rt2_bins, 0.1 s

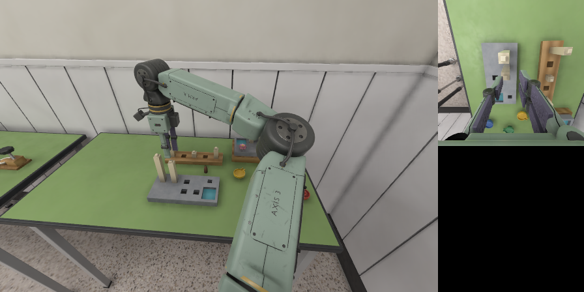R 727 117 168, 1 0 -100, 98 -18 1, 31. Base. Camera 243 -8 529, 80 -8 -59, -10 -100 0

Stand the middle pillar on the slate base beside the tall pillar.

0 145 131 131 128 128 128 188 128 128 128
